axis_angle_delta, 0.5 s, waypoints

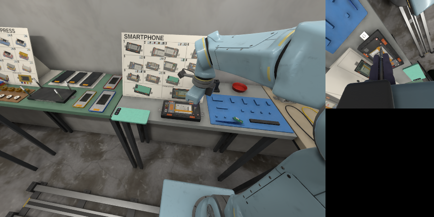R 387 111 99, 0 -1 -100, -89 46 0, 7. Base. Head 8 46. Camera 19 196 427, 69 10 -72, 14 -99 0

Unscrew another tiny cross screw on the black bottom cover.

position: 0.0 0.4 -0.5; rotation: 0.00 0.01 1.00 56.8; gripper: 0.0
base: 0.0 0.0 0.0
